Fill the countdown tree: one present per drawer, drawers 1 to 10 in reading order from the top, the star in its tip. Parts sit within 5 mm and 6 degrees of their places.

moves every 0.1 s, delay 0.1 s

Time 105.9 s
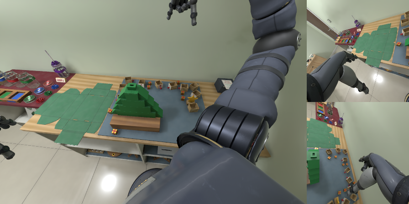C550 R525522368500600500434500575071t515488623i516604624m506544580r490540572l478538570e591531329 L397570277500600500566500425096t515512623i521394624m504394625r487393622l472396602e372531188 E458550

Rt500501500i500499500m500500496r500501495l501500494
R502505501500503500500t500509501i500491501
R505512502500509500500t500513501i500488501
R510525504500517500500t500515501i500485501
R516539507500524500500t500513500i500486500
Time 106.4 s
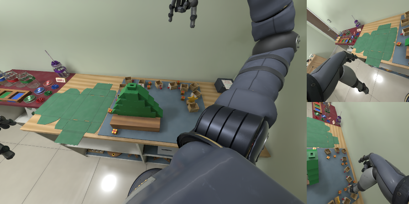C550 R526524368500600500439500579060t515496624i516597625m506544575r490540566l479539559e592533329 L397570277500600500566500425096t515512623i521394624m504394625r487393622l472396602e372531188 E458550

R520551509500528500500t500513500i500487500
R521557509500528500500t500514500i500488500
R520559508500526500500t500504500i500496500
R519559508500524500500t500512499i500488499m500500497r500500498l500501499
R519559508500521499500t500502500i500496500m500499500r501500500l500501500
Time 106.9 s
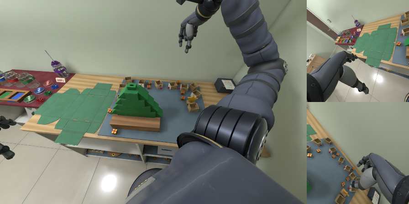C550 R535551372500600500483500599031t515515624i516578625m506544575r490540566l479539559e598553325 L397570277500600500566500425096t515512623i521394624m504394625r487393622l472396602e372531188 E458550

R518559507500518499500t500503500r500500501
R517559507500516500500t500504500i500496500m500500501r500500501
R517560507500514500500t501514497i501486497m500500497r500500497l500500498
R516561507500512500500t499500500i499501500m500501500r500500499l500499500
R516561507500511500500t499496501i499506501m500500501e509514480
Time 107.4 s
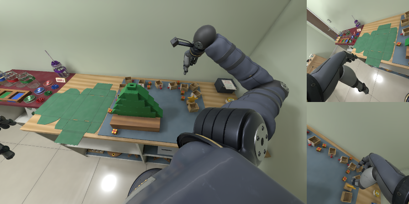C550 R546587377500600500519500598013t516526623i516565624m506543572r490540565l479540558e606568311 L397570277500600500566500425096t515512623i521394624m504394625r487393622l472396602e372531188 E458550

R516560506500509500500r500500502e506512483
R514560506501507500500e507502486
R514559506501505500500e506488493
R514557506500504500500e505477501
R511546504e501477507
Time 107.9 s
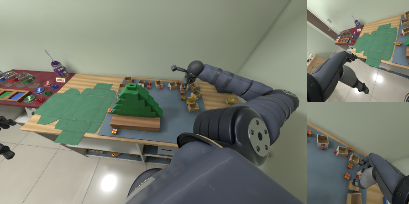C550 R555620380500600500533500594024t514520625i515574626m506543574r490540566l478539559e610566306 L397570277500600500566500425096t515512623i521394624m504394625r487393622l472396602e372532188 E458550

R507532503500501500500e498484509
R503517502e498492506
R501506500t501500500e499498502
Re500499500
hold
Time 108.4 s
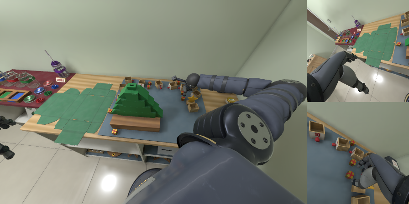C550 R557632381500600500534500594024t515519625i515574626m506543574r490540566l478539559e609561308 L397570277500600500566500425096t515512623i521394624m504394625r487393622l472396602e372531188 E458550

R500500500
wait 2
R500500500
R500504500
R500509500e498495505
R500515500e496491509
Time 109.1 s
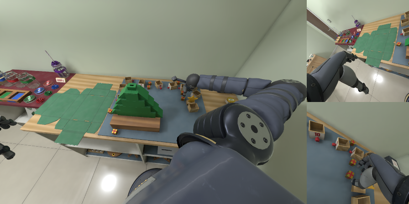C550 R557633382500600500534500594024t515519625i515574626m506543574r490540566l478539559e609561309 L397570277500600500566500425096t515512623i521394624m504394625r487393622l472396602e372532188 E458550

R500519501e494490512
R500519501e493491513
R500516500501499500500e494491511
R500510500e495494508
R500504500500500500500e497496505
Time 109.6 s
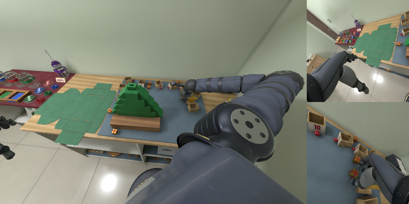C550 R557643382500600500533500594024t515519625i515574626m506543574r490540566l478539559e606555315 L397570276500600500566500425096t515512623i521394624m504394625r487393622l472396602e372531188 E458550

hold
R500500500
hold
hold
R500500499
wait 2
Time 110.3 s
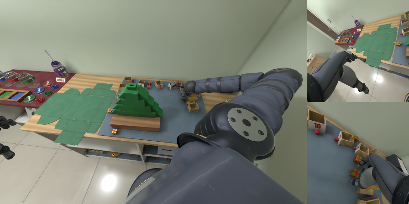C550 R557643382500600500534500594024t515519625i515574626m506543574r490540566l478539559e605555316 L397570277500600500566500425096t515512623i521394624m504394625r487393622l472396602e372531188 E458550

hold
Rt500509500i500491500
R501500499t500513500i500487500
Rt500504500i500494500
Rt500507498i501493498m500500498r500500498l500501499
Rt500508498i501493498m500500497r500500497l501500497
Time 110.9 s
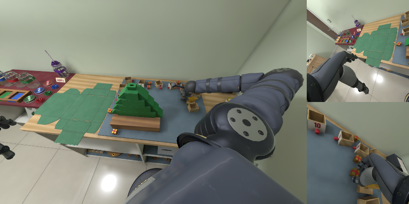C550 R558643381500600500534500594013t515527625i515565626m506543574r490540566l478539559e606555316 L397570277500600500566500425096t515512623i521394624m504394625r487393622l472396602e372531188 E458550

Ri501493498m500500497l501501497
Rm500500497r500500497
Rt501507498m500500497r500500497l500500498
Rm500500497l500500498
R500499500m500500497r500500497l500500498
R500497500
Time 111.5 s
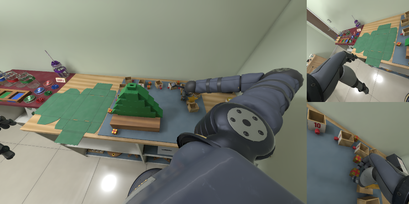C550 R558644381500600500534500594011t515528624i515565625m506544569r490540561l479540555e606555315 L397570277500600500566500425096t515512623i521394624m504394625r487393622l472396602e372531188 E458550

R500493500500501500500m500500497r500501498l500501498e501496500
R502486502500504500500
R504480505500508500500
R511475512500514500500m500501499r499501499l500501499
R518474520500520500500
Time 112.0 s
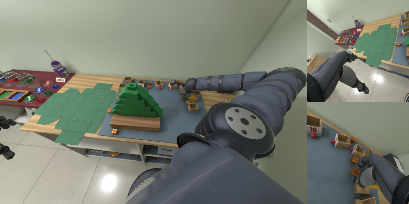C550 R559638383500600500540500592011t515528624i515565625m506544565r491541559l479541553e606554315 L397570277500600500566500425096t515512623i521394624m504394625r487393622l472396602e372531188 E458550

R525476528500523500500
R530479534500523500500
R534485538500521500500
R535492539500519500500
R533500536500515499500
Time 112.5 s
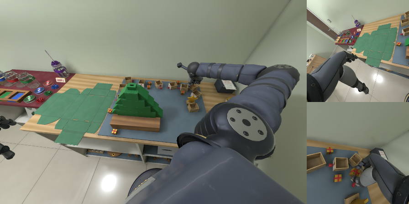C550 R575626400499600500574501567011t515528624i515565625m506544565r490542558l478541552e601553322 L397570277500600500566500425096t515512623i521394624m504394625r487393622l472396602e372531188 E458550

R529506532500511499500
R521509523500507499500
R513509514501504499500
R506505506
hold
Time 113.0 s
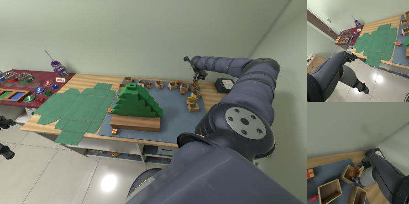C550 R587629413500600500584500554011t515528624i515565625m506544565r490542558l478541552e595553329 L397570276500600500566500425096t515512623i521394624m504394625r487393622l472396602e372531188 E458550

hold
hold
hold
hold
hold
R500503500500502500500t502509498i501491498
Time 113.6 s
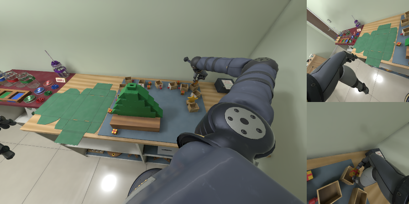C550 R587629413500600500584499554011t515528624i515565625m506544565r490542558l478541552e595553329 L397570277500600500566500425096t515512623i521394624m504394625r487393622l472396602e372531188 E458550

R500506500500503501500t502515496i502485496
R500509500500504501500t503519494i503482494m500500499r500501499
R500512500500506500500t502519494i503482494l500500499
R499512500500505500500t502519494i503481493r500501498
R499509500500504500500m500501499
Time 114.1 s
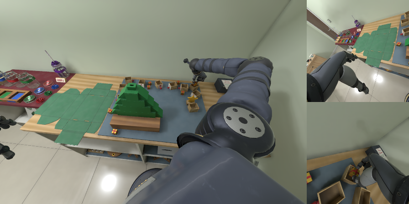C550 R587634413500600500588500547010t516529624i516564625m506544564r490543557l478541551e592553331 L397570277500600500566500425096t515512623i521394624m504394625r487393622l472396602e372531188 E458550

R500506500
R500503500
hold
hold
hold
Rt497488500i499504500
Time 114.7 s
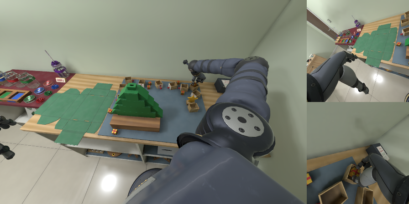C550 R587636413500600500589500545011t516529624i516564625m506545563r490543556l478541551e591553333 L397570277500600500566500425096t515512623i521394624m504394625r487393622l472396602e372531188 E458550

Rt497485500
Rt497484500
Rt498484500i500504500
Rt499495500i502505500
Rt499501500i502505500
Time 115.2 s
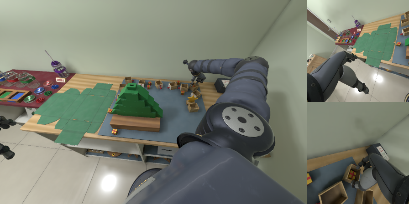C550 R587636413500600500589500545034t512509624i516570625m506545563r490543556l478541551e591553333 L397570277500600500566500425096t515512623i521394624m504394625r487393622l472396602e372531188 E458550

Ri502506500
Rt500503500i503506500
Ri503506500
Ri503505500
hold
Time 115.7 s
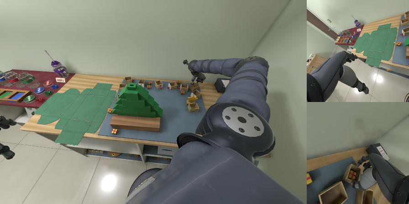C550 R587636413500600500589500545034t512513624i520579625m506545563r490543556l478541551e591553333 L397570277500600500566500425096t515512623i521394624m504394625r487393622l472396602e372531188 E458550

hold
R500496500t503506500i494497500m500498511r500498510l501498509
R499492500500499500500
R495486502500495500500i495496500
R490481505500489500500t501500500i499500500l500500502
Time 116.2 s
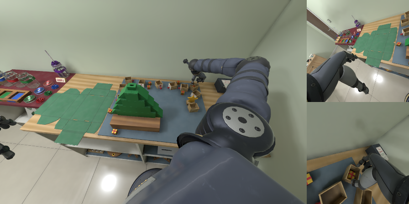C550 R586634413500600500588500547027t515518624i515577625m506543573r490541565l479539559e591553332 L397570277500600500566500425096t515512623i521394624m504394625r487393622l472396602e372531188 E458550

R482481509500481500500t500505500i500495500r500499500l500500499
R475484513500475500500t500501500i500498500l501500500
R471490516500471500500t500506499i500493499r500500499l500500499
R468495517500469500500t500498500i500501500r500500501l500500501
R467501517500468500500t500498500i500501500
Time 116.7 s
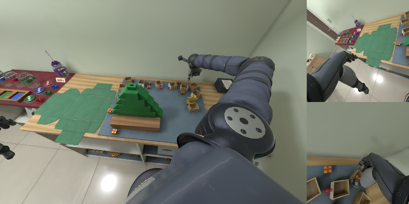C550 R572626421500600500556500583020t515522624i515572625m506543574r490540565l478539559e593552331 L397570277500600500566500425096t515512623i521394624m504394625r487393622l472396602e372531188 E458550

R468507517500468500500r500500501e490498509
R471511516500470500500e487498511
R475513514500474501500e486500512
R481512510501481501500e489502510
R488508507501487500500
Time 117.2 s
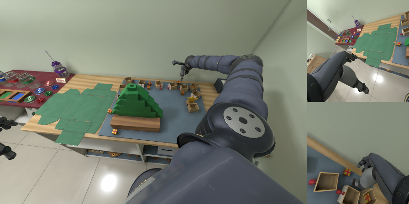C550 R558632429500600499509501600024t515519624i515574625m506543574r490540566l478539560e586553336 L397571277500600500566500425096t515512623i521394624m504394625r487393622l472396602e372532188 E458550

R495504503
hold
hold
R500500499500500500500
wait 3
R501504500
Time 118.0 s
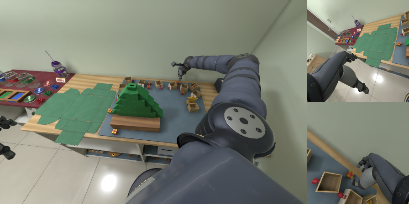C550 R556633430500600500504500600024t515519624i515574625m506543574r490540566l478539560e585553337 L397570277500600500566500425096t515512623i521394624m504394625r487393622l472396602e372532188 E458550

R501510500
R500516500
R499520500500500501500
R500519500
R501515500
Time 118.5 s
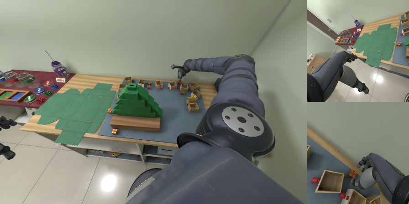C550 R557640429500600499504501600024t515519624i515574625m506543574r490540566l478539560e582555339 L397570277500600500566500425096t515512623i521394624m504394625r487393622l472396602e372532188 E458550

R499510500
R500505500
hold
hold
hold
